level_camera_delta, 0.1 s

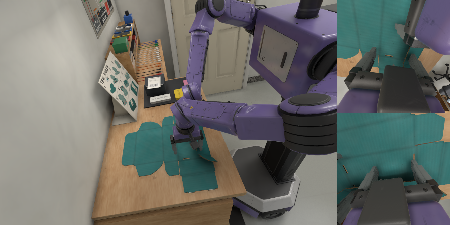R -19 625 553, -22 97 -2, -9 0 100, 94. L -14 602 431, -2 100 0, 100 2 9, 94. Base. Camera 642, -10 67 73, 99 15 0

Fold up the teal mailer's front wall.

R501514500502499498501 L494509497499499504500 B500500500
